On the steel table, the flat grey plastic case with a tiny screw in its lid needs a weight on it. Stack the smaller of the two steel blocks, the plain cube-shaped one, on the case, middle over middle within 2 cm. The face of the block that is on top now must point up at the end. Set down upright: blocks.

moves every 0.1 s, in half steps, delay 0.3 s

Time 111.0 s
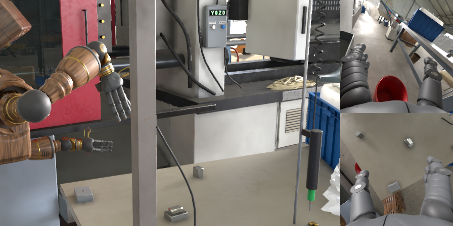C515 R464610654543590497497498400126t500425645i523574647m500574647r477574647e403590584 L421706843599507515516459410126t500576645i523426647m500426647r477426647e292696787

hold
R500496500e500498500 L500496500
R500488500e500490500 L500488500e500490500
R500478500e500480500 L500478500e500480500
R498468500e500470500 L500468500e500468500
R498460500e496452500 L498460500e500460500
R500450500e484430499 L498450500e498458502
R500448500e482426501 L500450500e498458502
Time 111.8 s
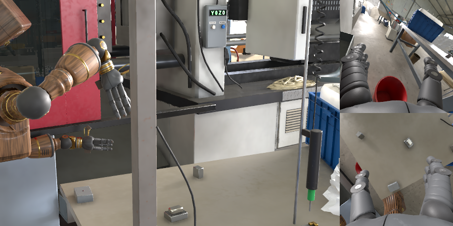C515 R464606654543590497497498400126t500425645i523574647m500574647r477574647e403585584 L421701843599507515517459410126t500576645i523426647m500426647r477426647e292692787

R498452502e488436501 L500452500e500458500
R500456502e498454500 L500456500e500458500
R500458500e504464500 L500458500e500458500
R500458500e502462500 L500458498e500458500
R500458500e500456500 L500456498e500458500
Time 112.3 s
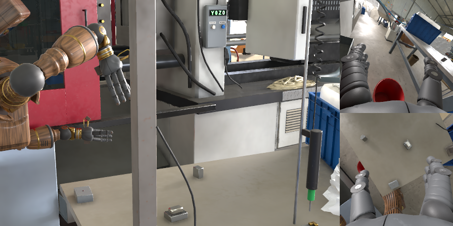C515 R464594654544590497497498400126t500425645i523574647m500574647r477574647e400570584 L421689843599507515516459410126t500576645i523426647m500426647r477426647e291683787

R500456500e498454500 L498456500e500458500
R498458500e502462500 L498458500e500458500
R500458500e502462500 L500458500e500458500
R500458500e500460500 L500458500e500458500
R500458500e500458500 L500458500e500458500
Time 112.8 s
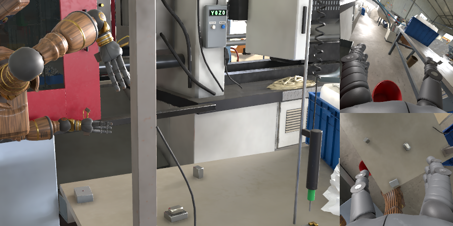C515 R464581654543590497497498400126t500425645i523574647m500574647r477574647e400557584 L420677843599507515516459410126t500576645i523426647m500426647r477426647e291669787

R498458500e502462500 L500458500e500458500
R498456500e498456500 L500456500e500458500
R500456500e498454500 L500456500e500458500
R500458500e502462500 L500458500e500458500
R500458500e502462500 L500458500e500458500
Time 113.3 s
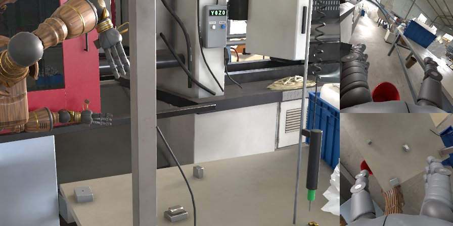C515 R464571654543590497497498400126t500425645i523574647m500574647r477574647e400548584 L421666843599507515517459410126t500576645i523426647m500426647r477426647e291660787

R500458500e502460500 L500458500e500458500
R500464500e512476499 L500464500e500458498
R500472500e526506499 L498472500e502462496
R500484500e518508501 L500482500e500476498
Re504498500
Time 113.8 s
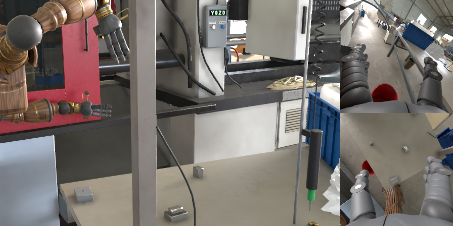C515 R464559654543590497497498400126t500425645i523574647m500574647r477574647e400536584 L421655843599507515516459410126t500576645i523426647m500426647r477426647e291648787

R500498498
L498498500
hold
hold
R510510502510508508500t500505500i500495500m500495500r500495500
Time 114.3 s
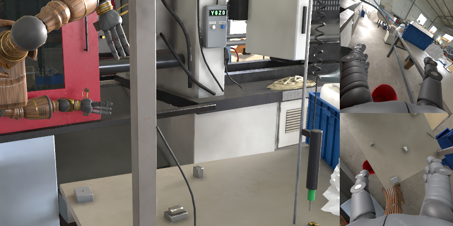C515 R464557654543590497497498400126t500425645i523574647m500574647r477574647e403536584 L421652843599507515516459410126t500576645i523426647m500426647r477426647e292643787

R520522507519518517500t500512500i500488500m500488500r500488500
R529534515527528523500
R535540522533536528500t500510499i500490499m500490499r500490499
R537548530538542532500t500507499i500489499m500489499r500489499
R538554538542546534500t500506500i500489500m500489500r500489500
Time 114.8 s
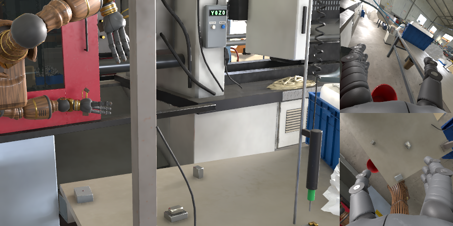C515 R468561656533594504484510402112t500434646i523563647m500563647r477563647e403532585 L421652843599507515517459410126t500576645i523426647m500426647r477426647e291643787

R540558540544548534500t500506500i500495500m500495500r500495500
R538560544544548534500t500507500i500496500m500496500r500496500
R534562546542548534500t500503500i500499500m500499500r500499500
R530564546542548534500t500504501i500494500m500494500r500494500
R526564545542548536500t500501499i500499500m500499500r500499500
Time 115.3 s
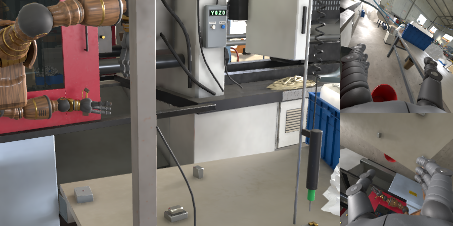C515 R477577667509594532439531427091t500443645i523552647m500552647r477552647e409528590 L421652843599507515517459410126t500576645i523426647m500426647r477426647e291643787

R524566543542548536500t500504500i500498500m500498500r500498500
R522566539540548536500t500514499i500494500m500494500r500494500
R518564535540546538500t500502500i500501500m500501500r500501500
R515562529540546538500
R513560525538548538500
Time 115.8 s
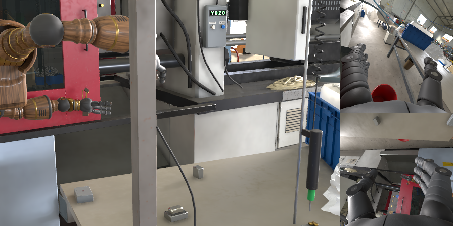C515 R484593678501579561408524470084t500447645i523549646m500549646r477549646e414535592 L421652843599507515517459410126t500576645i523426647m500426647r477426647e291643787

R513558521538548538500e493576486
R511556517538548540500e489570487
R511554513538548540500e487560489
R510552506538548538500e485558489
R510550500538546540500e473568489
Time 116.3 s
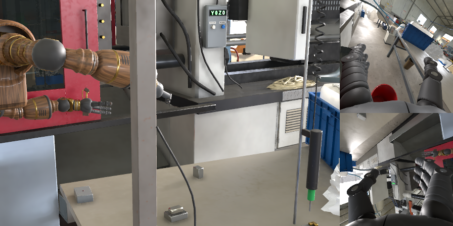C515 R488609685509554584402490517083t500449645i523550647m500550647r477550647e415552590 L421652843599507515516459410126t500576645i523426647m500426647r477426647e291643787

R508548498538546540500e466582490
R510548497536546540500
R510546493536546540500
R510544493538546542500
R512544491540546542500
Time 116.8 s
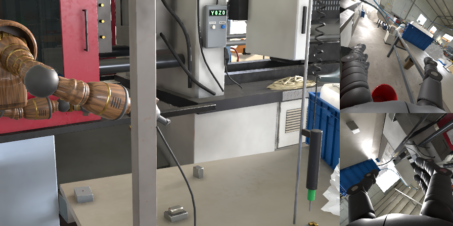C515 R492624686535528589434440545083t500448645i523550646m500550646r477550646e407576586 L421652843599507515516459410126t500576645i523426647m500426647r477426647e291643787

R512544491540544542500
R514546493538542542500
R516548495540542542500
R518548497540542542500
R520548501542540544500
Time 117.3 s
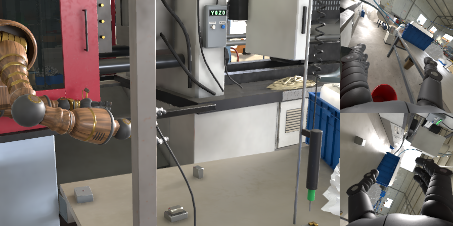C515 R495635684560518578479409537083t500448645i523550646m500550646r477550646e397594588 L421652843599507515517459410126t500576645i523426647m500426647r477426647e291643787

R520550507542538546500
R523552513542536546500
R527554519544534546500
R531554530544530548500
R534552538544528550500
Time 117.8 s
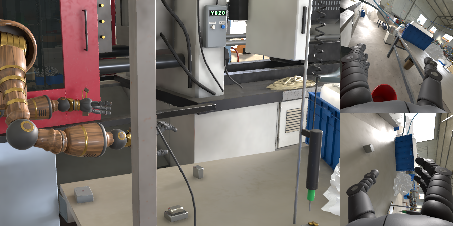C515 R501648684578520559527404498083t500448645i523550646m500550646r477550646e388616599 L421652843599507515517459410126t500576645i523426647m500426647r477426647e291643787

R536550546544528550500
R539548554543526552500
R543544562541522554500
R545538566541520554500
R541528564537518552500
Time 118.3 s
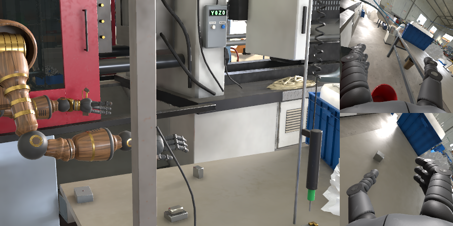C515 R511665695579538548561442446084t500448645i523550646m500550646r477550646e390634626 L421652843599507515517459410126t500576645i523426647m500426647r477426647e291643787

R537520558532516548500
R530512546524512537500
R522506531517508527500
R511502515509504514500
R504498504
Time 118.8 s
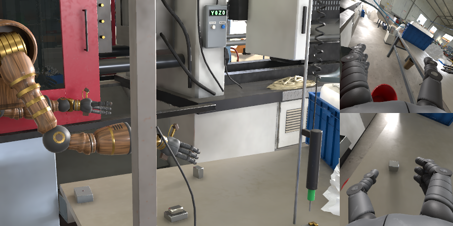C515 R521672711567554551566490425084t500448645i523550646m500550646r477550646e402634645 L421652843599507515517459410126t500576645i523426647m500426647r477426647e291643787

hold
R500498498498500500500
hold
R500498500
R502500502t500504500i500496500m500496500r500496500
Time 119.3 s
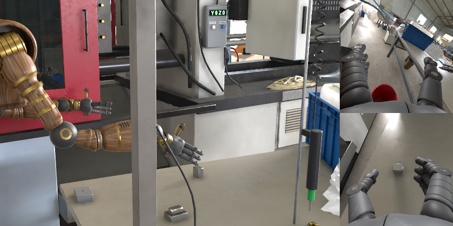C515 R523673714563557553564500423084t500448645i523550646m500550646r477550646e408632650 L421652843599507515517459410126t500576645i523426647m500426647r477426647e291643787

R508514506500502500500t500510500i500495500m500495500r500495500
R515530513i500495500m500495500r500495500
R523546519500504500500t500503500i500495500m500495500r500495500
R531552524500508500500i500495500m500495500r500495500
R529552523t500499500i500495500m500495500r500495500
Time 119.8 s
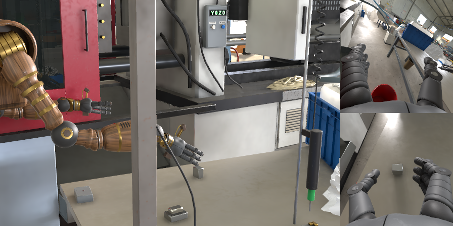C515 R525676715563557552564500423073t500455645i523546646m500546646r477546646e409632654 L421652843599507515516459410126t500576645i523426647m500426647r477426647e291643787

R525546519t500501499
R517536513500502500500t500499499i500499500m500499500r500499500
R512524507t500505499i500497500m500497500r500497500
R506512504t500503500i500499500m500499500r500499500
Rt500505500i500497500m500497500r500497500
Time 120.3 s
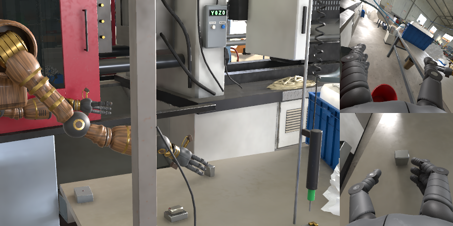C515 R532689720565557550561500421067t500455645i523540646m500540646r477540646e418625667 L421652843599507515517459410126t500576645i523426647m500426647r477426647e291643787

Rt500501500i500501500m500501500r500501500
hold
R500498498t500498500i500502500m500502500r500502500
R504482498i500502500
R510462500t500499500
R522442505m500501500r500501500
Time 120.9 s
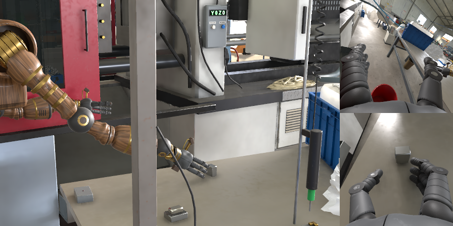C515 R533691721565557550560500420063t500459645i523539646m500539646r477539646e420624669 L421652843599507515517459410126t500576645i523426647m500426647r477426647e291643787

R535430512500502500500
R547432518
R549444520
R543460518
R533474516
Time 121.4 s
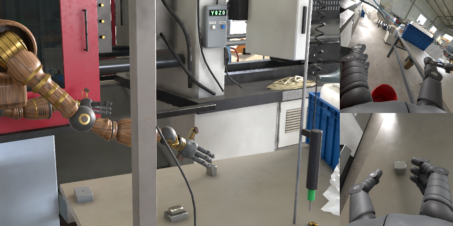C515 R539678723566557549560500420065t500458645i523541646m500541646r477541646e421622668 L421652843599507515516459410126t500576645i523426647m500426647r477426647e291643787

R518486509
R506494502
hold
hold
L500500500
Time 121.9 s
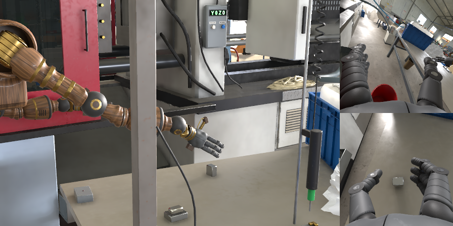C515 R548670727566557549560500420065t500458645i523541646m500541646r477541646e431609675 L421652843599507515517459410126t500576645i523426647m500426647r477426647e291643787

R498508500e498512500 L500508500e500510500
R498524500e498528500 L500524500e500524500
R500540500e500536502 L500538500e500538500
R502550500e504536504 L500548500e502544498
R502552500e506534506 L500552500e502544498
R500546500e502538502 L500548500e500542498
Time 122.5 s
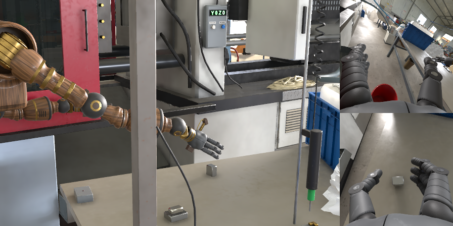C515 R548674727566557549560500420065t500458645i523541646m500541646r477541646e431614676 L421656843599507515517459410126t500576645i523426647m500426647r477426647e292647787

R500540500e500540502 L498542500e500540500
R498540500e500542500 L498538500e500542500
R500534500e496548498 L500534500e498542500
R500524500e492550494 L500524500e498538502
hold
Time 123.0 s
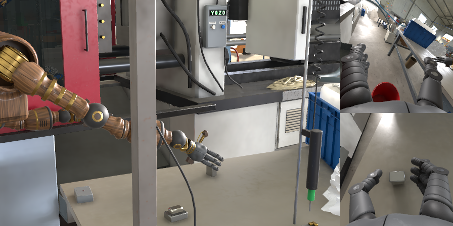C515 R548686727566557549560500420065t500458645i523541646m500541646r477541646e432622676 L421668843599507515516459410126t500576645i523426647m500426647r477426647e292657787

hold
R498498498
hold
hold
Rt500506500i500494500m500494500r500494500
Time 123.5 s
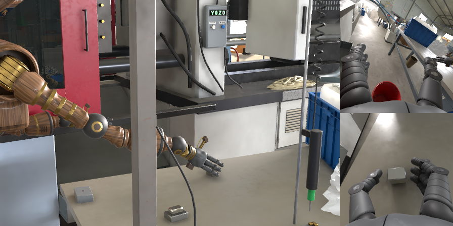C515 R548691727566557549560500420065t500458645i523541646m500541646r477541646e431631675 L421673843599507515517459410126t500576645i523426647m500426647r477426647e291664787

Rt500512500i500488500m500488500r500488500
Rt500512500i500488500m500488500r500488500
Rt500512500i500488500m500488500r500488500
Rt500512500i500488500m500488500r500488500
Rt500501500i500499500m500499500r500499500
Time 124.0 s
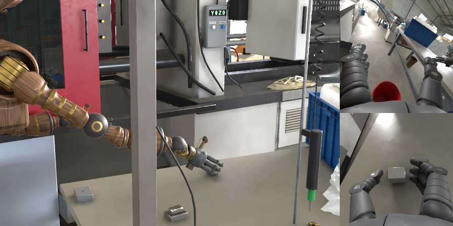C515 R548691727566557549560500420052t500464645i523534647m500534647r477534647e431631675 L421673843599507515517459410126t500576645i523426647m500426647r477426647e291664787

Rt500506498i500498499m500498499r500497499
Rt500515495i500496498m500493498r500493498
Rt500523492i500490497m500488497r500489497
Rr500489497
Rt500521492i500492498m500485496r500485496
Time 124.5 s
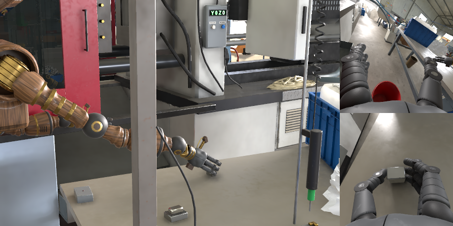C515 R548691727566557549560500420038t500471645i523525646m500527647r477527647e431631675 L421673843599507515516459410126t500576645i523426647m500426647r477426647e291664787

Rm500484496
Rr500484496
Rt500520493
hold
R498498500 L500498500
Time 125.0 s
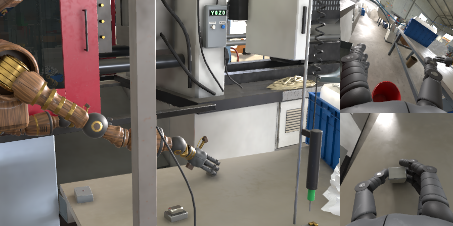C515 R548691727566557549560500420034t500475644i523514643m500527647r477526647e431631675 L421673843599507515516459410126t500576645i523426647m500426647r477426647e291664787

R498488500e498490500 L500488500e500488500
R500472500e500470500 L500472498e500472500
R502452500e498462498 L498456498e500460500
R498440500e494470494 L498448500e498458502
R498444498e494470494 L498450500e498458502
R500454498e498464498 L498458500e500460500
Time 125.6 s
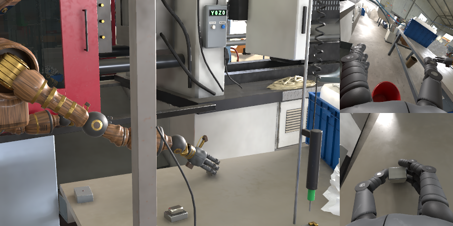C515 R548689727566558549560500420034t500475644i523513643m500527647r477526647e431628675 L421670843599507515516459410126t500576645i523426647m500426647r477426647e291661787

R500460500e500462500 L498462500e500460500
R500460500m500483495e500460500 L500462500e500460500
R498460500e500460502 L498462500e500460498
R498466500e504454504 L498470498e502460496
Re506464506 L498484498e502474496
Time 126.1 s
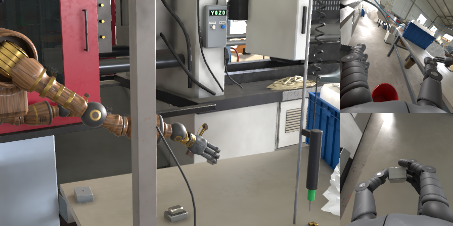C515 R548676726566557549560500420034t500475644i523513643m500527647r477526647e431619674 L421658843599507515517459410126t500576645i523426647m500426647r477426647e291650787

hold
hold
R500496500
hold
hold
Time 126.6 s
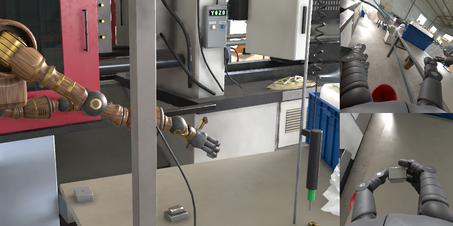C515 R548670727566557549560500420034t500475644i523513643m500527647r477526647e431609675 L421652842599507515517459410126t500576645i523426647m500426647r477426647e292642787

R488496493500502500500
R477496489
R461498480500504500500
R449496473 L498498500
R435498469500506500500
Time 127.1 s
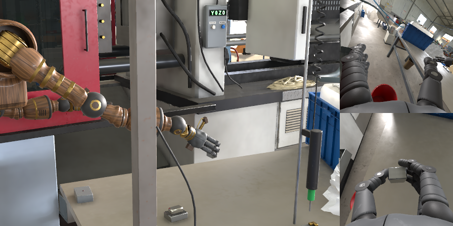C515 R547670726566558549559500419034t500475644i523513643m500527647r477526647e430612674 L421652843599507515517459410126t500576645i523426647m500426647r477426647e292643787

R426494464502508498500
R416494462502508498500
R410496457500510500500
R404496453500512500500
R402498453502512500500
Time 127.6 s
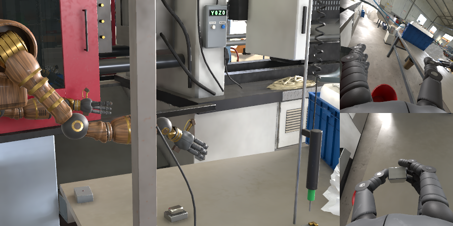C515 R530670718569557545554500416034t500475644i523513643m500527647r477526647e409632656 L421652843599507515516459410126t500576645i523426647m500426647r477426647e292643787

R402498455502512500500
R402498453500512498500
R402500453500512498500
R402500453502512500500
R404500453502514500500
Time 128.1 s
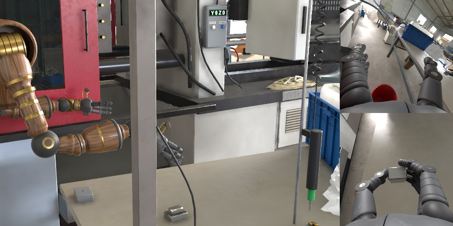C515 R507670706573558538545501411034t500475644i523513643m500527647r477526647e390639640 L421652843599507515516459410126t500576645i523426647m500426647r477426647e292643787

R404502453500514500500
R402502455500514500500
R402502455500514500500
R402502453500514500500
R402504453500514500500
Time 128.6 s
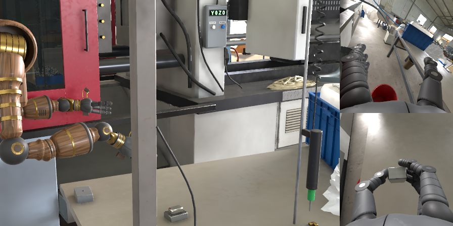C515 R480671693577557529534501406034t500475644i523513643m500527647r477526647e368638623 L421652843599507515516459410126t500576645i523426647m500426647r477426647e292643787

R402506453500516500500
R402506453500516500500t500519494m500482495r500483495
R402506453500516500500
R402506455500516500500
R406508455500516500500
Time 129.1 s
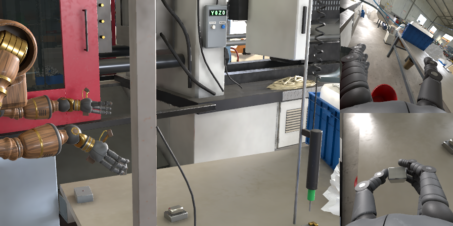C515 R454672680580557518521502402034t500475644i523513643m500527647r477526647e344630611 L421652843599507515516459410126t500576645i523426647m500426647r477426647e292643787

R416510460500516500500
R428510464500514500500
R443510473500510500500
R461510482500508500500
R480506491
